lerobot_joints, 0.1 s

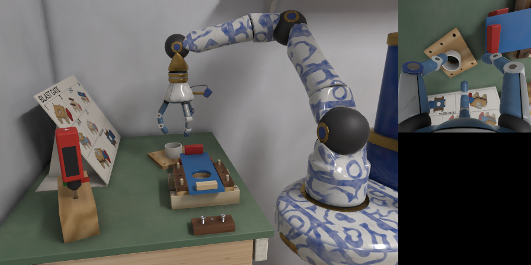R joints -77 -44 -105 94 -42 77 -57, 333 -377 958, 1 2 -100, 82 58 2, 74, tips 0 -45 146, 39 22 147, -39 22 146. Torso joints 462. Base. Camera 639 493 1248, -37 -87 -31, -92 40 -1
{"j1.pos": -77.0, "j2.pos": -44.2, "j3.pos": -104.9, "j4.pos": 93.7, "j5.pos": -42.2, "j6.pos": 76.8, "j7.pos": -56.8, "grip.pos": 52, "thumb_x.pos": 0.0, "thumb_y.pos": -44.8, "thumb_z.pos": 146.5, "index_x.pos": 38.6, "index_y.pos": 22.2, "index_z.pos": 146.6, "middle_x.pos": -39.1, "middle_y.pos": 22.4, "middle_z.pos": 146.2, "t1.pos": 462.4, "forward.pos": 0.0, "left.pos": 0.0, "turn_left.pos": 0.0}

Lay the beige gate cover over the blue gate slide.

{"j1.pos": -80.4, "j2.pos": -45.1, "j3.pos": -109.5, "j4.pos": 89.3, "j5.pos": -42.4, "j6.pos": 76.8, "j7.pos": -48.5, "grip.pos": 52, "thumb_x.pos": 0.0, "thumb_y.pos": -45.0, "thumb_z.pos": 146.5, "index_x.pos": 38.6, "index_y.pos": 22.6, "index_z.pos": 146.7, "middle_x.pos": -39.4, "middle_y.pos": 22.5, "middle_z.pos": 146.2, "t1.pos": 462.4, "forward.pos": 0.0, "left.pos": 0.0, "turn_left.pos": 0.0}
